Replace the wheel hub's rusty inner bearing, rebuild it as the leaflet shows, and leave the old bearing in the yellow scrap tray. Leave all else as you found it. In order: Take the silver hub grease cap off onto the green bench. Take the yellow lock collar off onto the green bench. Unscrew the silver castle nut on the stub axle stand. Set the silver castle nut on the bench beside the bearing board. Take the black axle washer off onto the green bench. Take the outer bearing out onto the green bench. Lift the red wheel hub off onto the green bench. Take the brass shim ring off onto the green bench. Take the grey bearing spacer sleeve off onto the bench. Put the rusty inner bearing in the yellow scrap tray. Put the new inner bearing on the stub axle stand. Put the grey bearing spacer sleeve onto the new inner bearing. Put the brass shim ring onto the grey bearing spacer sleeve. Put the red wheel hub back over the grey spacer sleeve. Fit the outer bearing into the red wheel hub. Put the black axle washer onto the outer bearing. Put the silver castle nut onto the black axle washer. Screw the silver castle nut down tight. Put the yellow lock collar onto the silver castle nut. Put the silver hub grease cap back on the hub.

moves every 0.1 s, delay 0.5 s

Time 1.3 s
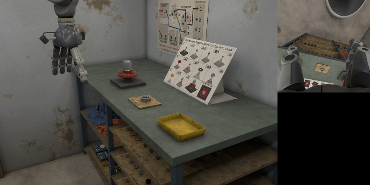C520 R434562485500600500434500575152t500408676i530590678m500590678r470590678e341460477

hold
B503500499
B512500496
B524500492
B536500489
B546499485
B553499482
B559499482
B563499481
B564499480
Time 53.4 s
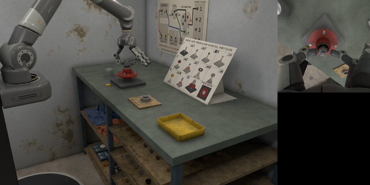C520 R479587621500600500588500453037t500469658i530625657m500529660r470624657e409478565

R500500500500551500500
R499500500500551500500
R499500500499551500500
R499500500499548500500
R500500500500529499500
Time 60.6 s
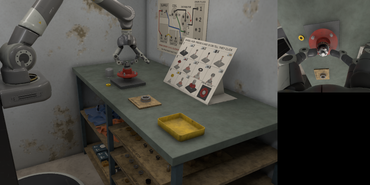C520 R479587622500600500599500511037t500469657i530625657m500529660r470622659e412478562

R499500499500551499500
R499500500500551500500
R499500500500551500500
R499500500500551500500
R499500500500551500500
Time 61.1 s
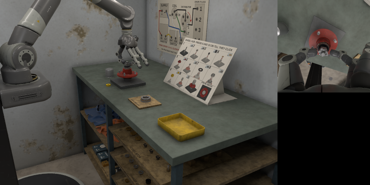C520 R479587621500600500571500429037t500469657i530626656m500529660r470622659e408478566

R499500500500551500500
R499500500499548500500
R500500500499529500500
R501500500500509499500
hold
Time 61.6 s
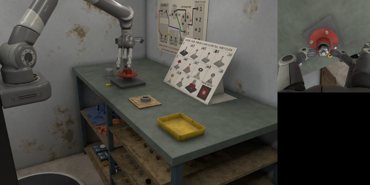C520 R478587621500600500480500402037t500469657i530624658m500529660r470622659e402479572

hold
Rt500504500m500496500r500502498
Rt500505500m500495500
Rm500495500
Rt500503500m500495500
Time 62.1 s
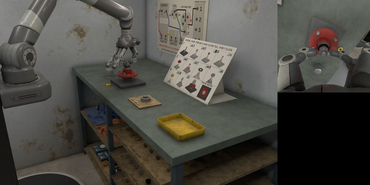C520 R478587621500600500430500428037t500469657i530624658m500529660r470622659e397482577

Rt500502500m500495500
Rt500503500m500495500
Rt500503500m500500499
Rt500500499m500498499
Rt500503498i500498502m500492496r500501499
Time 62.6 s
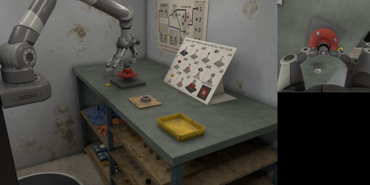C520 R478587621500600500431500428027t500473658i530624658m500524660r470621660e398482577

Rt500505497i500494505m500487494r500497503
R500500500500497500500t500507497i500490508m500486494r500493506
R500500500500478500500t500508497r500492506
R501500500500458500500i500492506m500487494r500492506
R501500500500449500500i500492505r500493505
R501500500500447500500i500492505r500494504
R501500500500447500500i500492505
R501500500500448501500i500492505r500497502
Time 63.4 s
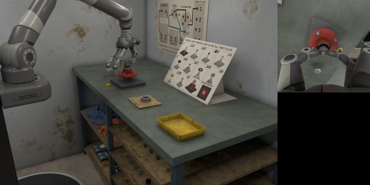C520 R478587621500600500436500423021t500475657i530617664m500520659r470617664e398481576

R501500501500448501500i500493504r500497502
R501500501500448500500
R501500501500448500500
R501500501500448500500i500498501
R501500501500448500500
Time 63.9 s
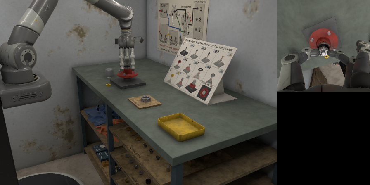C520 R478587621501600500518500402020t500476657i530606671m500520659r470607670e403479570

R501500501500447500500
R500500502500448501500
R500500502500448501500
R500500502500448500500
R500500501500448500500
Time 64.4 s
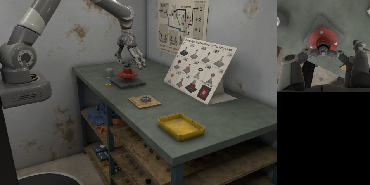C520 R479587621501600500596499472020t500476657i530599675m500520659r470605672e410477563

R499501501500448500500
R499501501499448500500
R499501501499448500500
R499501501500448501500
R499501500500448501500
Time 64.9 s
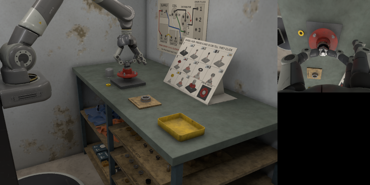C520 R479587622501600500575499566020t500475657i530598675m500519659r470605672e415477558

R499501500499448500500
R499501500499447500500
R499501500500448500500
R500501500500448501500
R500501500500451500500
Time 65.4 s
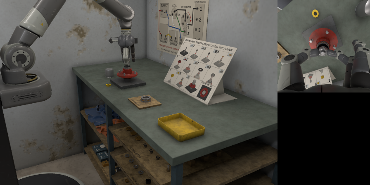C520 R478587622500600501485499599020t500475657i530598675m500519659r470605672e420477553

R500501500500470500500
hold
R500501500499499500500
hold
hold
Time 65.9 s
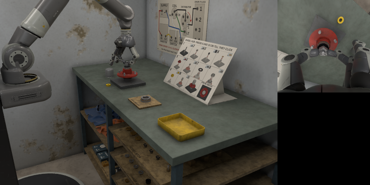C520 R478587622500600500408500540020t500475657i530598675m500519659r470605672e425479548

R500501500500502500500t500506497i500499500m500491496
R500501500500503500500t500502499m500497499
R500501501500505500500t500499500i500501500m500501500
R500501501500510500500t500498500i500501500m500502500
R500501501500526500500t500496500m500503500
